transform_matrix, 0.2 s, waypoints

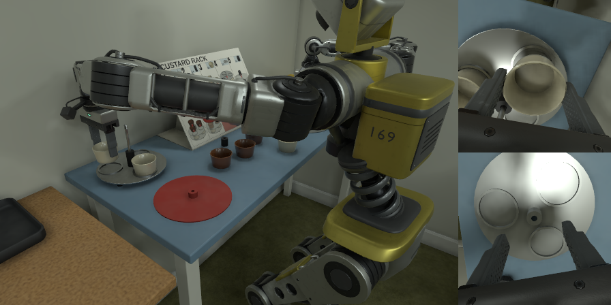R 377 -353 87, 0 0 -100, 87 49 0, 65. L 540 380 82, 0 0 -100, 99 15 0, 66. Base. Camera -249 646 463, 65 -60 -46, -68 -73 0
right matrix: -0.489 0.872 -0.005 0.377 0.872 0.489 0.002 -0.353 0.004 -0.003 -1.000 0.087; gripper: 0.065
left matrix: -0.148 0.989 -0.001 0.540 0.989 0.148 -0.001 0.380 -0.001 -0.001 -1.000 0.082; gripper: 0.066
base: 0.000 0.000 0.000

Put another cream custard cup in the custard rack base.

left matrix: -0.148 0.989 0.000 0.540 0.989 0.148 -0.001 0.379 -0.001 0.000 -1.000 0.077; gripper: 0.062
